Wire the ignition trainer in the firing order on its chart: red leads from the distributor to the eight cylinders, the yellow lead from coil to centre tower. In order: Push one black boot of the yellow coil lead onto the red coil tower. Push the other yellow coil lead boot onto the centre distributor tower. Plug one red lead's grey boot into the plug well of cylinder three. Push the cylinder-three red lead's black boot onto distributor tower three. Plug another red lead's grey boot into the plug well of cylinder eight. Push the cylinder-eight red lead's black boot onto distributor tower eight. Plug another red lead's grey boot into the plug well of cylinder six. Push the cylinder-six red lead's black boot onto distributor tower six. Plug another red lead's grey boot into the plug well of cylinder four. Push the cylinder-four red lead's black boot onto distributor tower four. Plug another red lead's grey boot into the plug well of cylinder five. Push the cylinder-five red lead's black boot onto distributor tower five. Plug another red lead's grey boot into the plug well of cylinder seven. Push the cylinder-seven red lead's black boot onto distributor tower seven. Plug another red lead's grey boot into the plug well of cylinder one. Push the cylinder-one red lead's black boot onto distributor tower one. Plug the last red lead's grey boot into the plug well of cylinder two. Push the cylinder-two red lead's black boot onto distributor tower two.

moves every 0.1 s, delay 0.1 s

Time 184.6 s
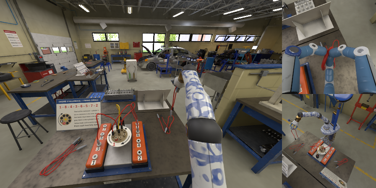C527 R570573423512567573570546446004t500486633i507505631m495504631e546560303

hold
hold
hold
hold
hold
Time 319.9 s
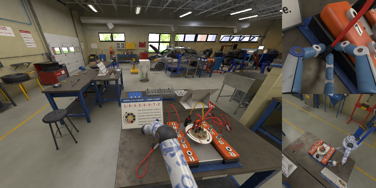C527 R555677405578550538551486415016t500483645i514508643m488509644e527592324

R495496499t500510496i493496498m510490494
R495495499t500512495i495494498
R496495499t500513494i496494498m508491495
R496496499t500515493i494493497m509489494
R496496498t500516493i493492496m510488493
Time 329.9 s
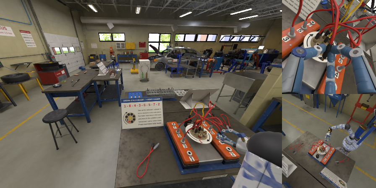C527 R623623352468532589594499534006t500485645i508506642m498507641e578556283

hold
hold
hold
hold
hold
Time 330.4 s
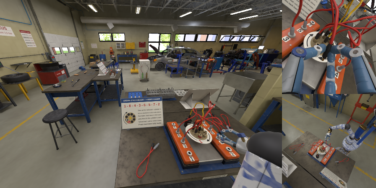C527 R623623352468532589594499534006t500485645i508506642m498507641e578556283

hold
hold
hold
hold
hold
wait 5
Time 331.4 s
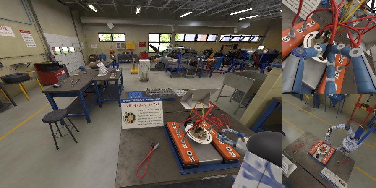C527 R623623352468532589594499534006t500485645i508506642m498507641e578556283

hold
hold
hold
hold
hold
hold
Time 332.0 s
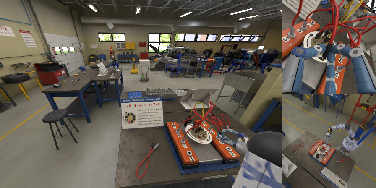C527 R623623352468532589594499534006t500485645i509506642m498507641e578556283

hold
hold
hold
hold
hold
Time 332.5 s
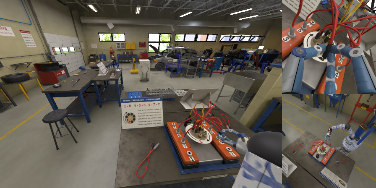C527 R623623352468532589594499534006t500485645i509506642m498507641e578556283

hold
hold
hold
hold
hold
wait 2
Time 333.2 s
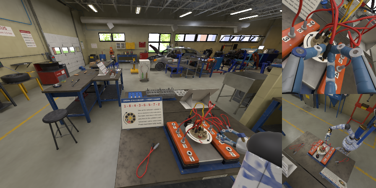C527 R623623352468532589594499534006t500485645i509506642m498507641e578556283

hold
hold
R500511512
R500522525
R500525531
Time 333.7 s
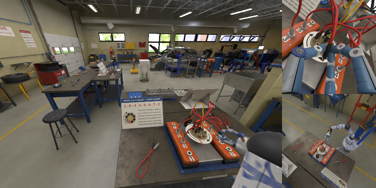C527 R623626356468532589594499534006t500485645i509506642m499507641e580559287

R501520530500500500500e505517521
R502513529
R503508530
R504504530
R504503529
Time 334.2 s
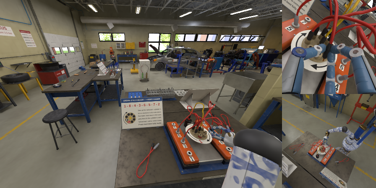C527 R624634371467533589594499535006t500485645i509506642m499507641e582567295

R503503527
R503504523
R502505520
R502504519
R502504518t500524486i479487484m516484485
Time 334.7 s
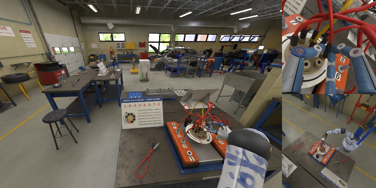C527 R625637384467533589594499535007t500484646i509506642m499507641e584573300

R501504516
R501503510
R500501504
Rt500526485
hold
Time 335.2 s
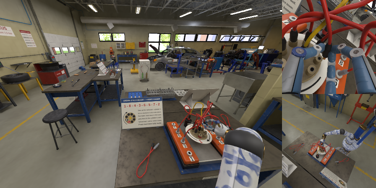C527 R626638389468532589594499535009t500483647i510507643m500508641e585575302

R500500501
hold
hold
hold
hold
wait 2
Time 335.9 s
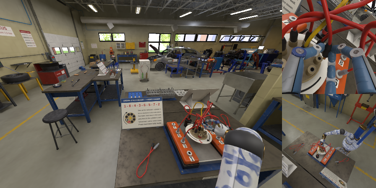C527 R626638390468532589594499535009t500482647i510507643m500508641e585575302

hold
hold
hold
hold
hold
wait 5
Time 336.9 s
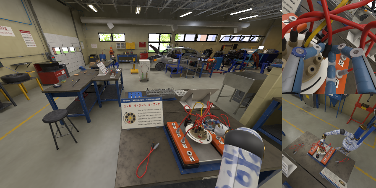C527 R626638390468532589594499535009t500482647i510507643m500508641e585575302

hold
hold
hold
hold
hold
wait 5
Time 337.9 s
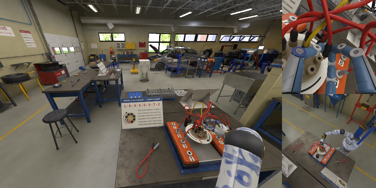C527 R626638390468532589594499535009t500482647i510507643m500508641e585575302

hold
hold
hold
hold
hold
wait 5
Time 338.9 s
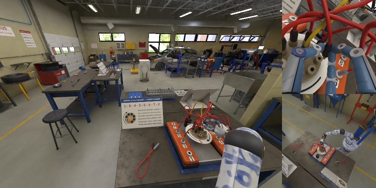C527 R626638390468532589594499535009t500482647i510507643m500508641e585575302

hold
hold
hold
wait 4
R500502501498501508500
R500504501496502515500
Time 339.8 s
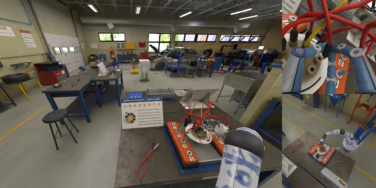C527 R626638390468532589594499535009t500482647i510507643m500508641e585575302

R501505501496502518500
R501504501497502517500
R501503501498501511500
hold
hold
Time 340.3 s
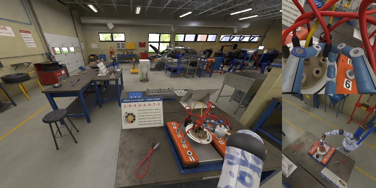C527 R626639390462528588592525531009t500482647i510506643m500508640e589579302

R500500500500500501500
hold
Ri477487483
R500502501499500502500t500528484
R500504501498501503500
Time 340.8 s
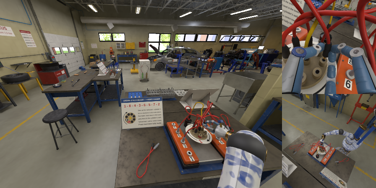C527 R626640390462527588591526532009t500482647i510506643m500508640e589580302

R500505500e499504505
R500505500
R501505500
R501505500
hold
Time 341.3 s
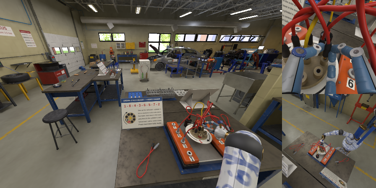C527 R626642390462528588591528530009t500482647i510506643m500508640e589581304

hold
hold
hold
R502503499500499499500
R504505498501499497500
R504505498503498493500
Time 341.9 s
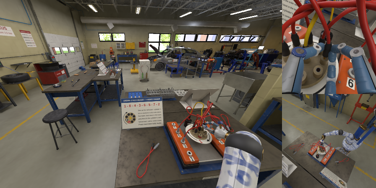C527 R626642390461527588591526532010t500482647i510506643m501508640e590582304

R503505499504497489500
R503505500505496487500i477487483
R503506500505496486500
R504508500504497488500t500529483
R505510500502498491500
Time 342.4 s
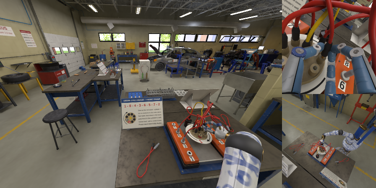C527 R627642390461526588592504539009t500481648i510506643m500507641e590582304

R505514501500499495500
R505516501m515484485
R505516500
hold
hold
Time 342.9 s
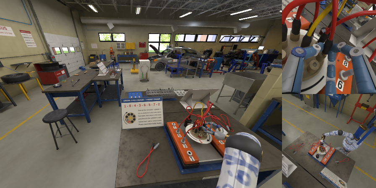C527 R627645390461526588591501541010t500481648i512504643m502506639e591584305

Rm513485487
hold
hold
R505506502
R505504502
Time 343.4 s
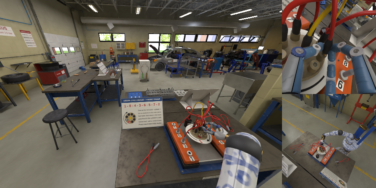C527 R627645390461527588591501541010t500480648i512504643m503506639e591584305

R505502502
R505499502
R504499502
hold
hold
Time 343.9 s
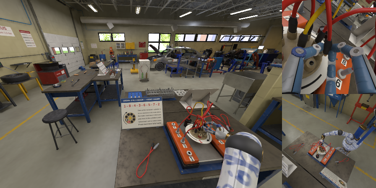C527 R628644390461528588592500540010t500481648i512505643m503507640e591584304

hold
hold
hold
hold
R498500499
R495501499
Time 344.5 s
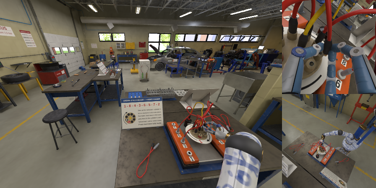C527 R628644390461528588592500540010t500481648i512505643m503507640e590584304

R495503499
R498506500
R500509500i474488482
R500511500
hold
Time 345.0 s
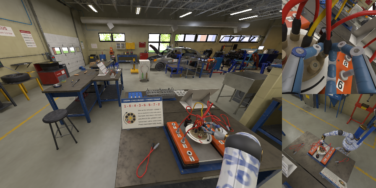C527 R626645390461527588591500540012t500481648i515503643m506506638e591584305

R502509501i471491482
Rm508485489
Ri471490482
hold
R503507501
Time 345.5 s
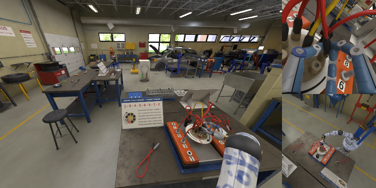C527 R626646390461527588591500541013t500481648i516502643m507506637e591584305

R505504502
R506502503
R507500503
R505499502
R502498501
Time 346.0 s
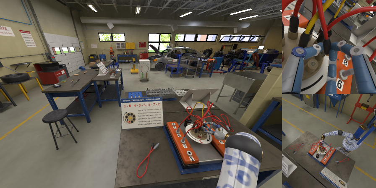C527 R628645390461528588592500540013t500481648i515503643m506506638e591584304

hold
hold
hold
hold
R497500500
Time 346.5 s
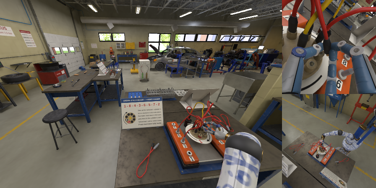C527 R628645390461528588592500540013t500481648i515503643m506507638e591584304

R495501499
R496503499
R498506499
R499508499
R499510500
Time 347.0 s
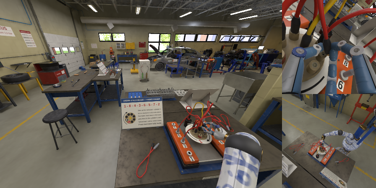C527 R626646390461527588592500540013t500482647i516503643m508507637e590584304

R500510500
hold
Ri469492481m504485491
hold
R501507501
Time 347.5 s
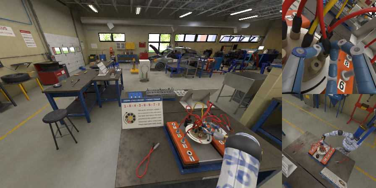C527 R626647390461527588591500540015t500482647i517501643m510507636e591584305

R503505502i468493482m504485492
R504503502
R505501503499500500500
R504497503m506484490
hold
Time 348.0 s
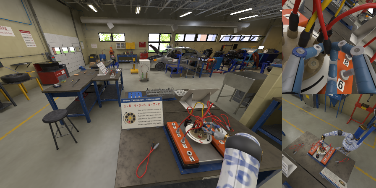C527 R627646391461527588591500541014t500483647i516503644m508508638e591585304

hold
hold
hold
R497500499
R495500499
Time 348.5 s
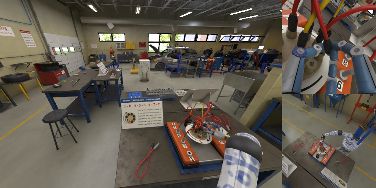C527 R627646390461528588591500540013t500483647i515504644m507508638e591585304

R495503499
R497506500
R499508500e499505504
R499509500
R499509500
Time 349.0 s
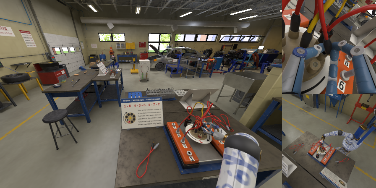C527 R626648391461527588591500540014t500485647i517504644m509510637e591585305

Rt501525486i468489480
hold
hold
R497501499
R496499498
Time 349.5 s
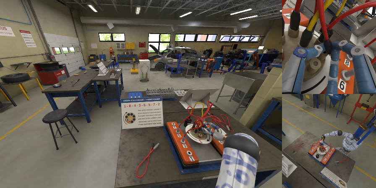C527 R626648390461527588592500540015t500485647i517505644m509510637e591585305

R496498498
Rt501523486m506482490
R497500499
Rt501522487i469489481m506483491
hold
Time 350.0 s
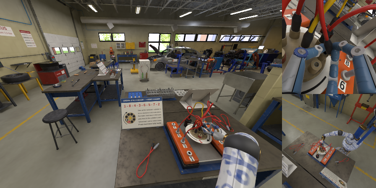C527 R626647390461527588592500540014t500486647i516506645m509511638e590585305

Rt500511494i483494492m504493496
R499500500t500499500i499500500m500499500
Ri501500500m499500500
Rt500498500m498500500
R501498500t500499499i500500499m498501500
R502497500t500498499i500501499m497502500
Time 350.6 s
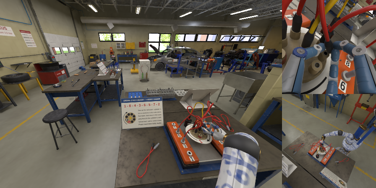C527 R626647390461528588591500540018t500483647i519507646m508511638e590585305

R501497500t500492499i506506500m484504505
Rt500491500i507508501m480502507
Rt500494500i505506501m480502507
Rt500499500i501502501m484499505
Rt500502500i498499501m488502504
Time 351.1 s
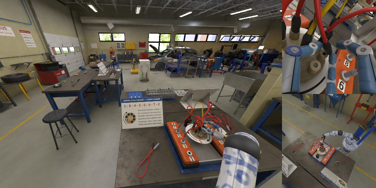C527 R626646390461527588591500540032t500474646i525514646m491515643e590584305

Ri499500500m491494503
Rt500507500i495498500m496497501
Rt500512500i491495500
Ri490495500
Rt500505500i490494500
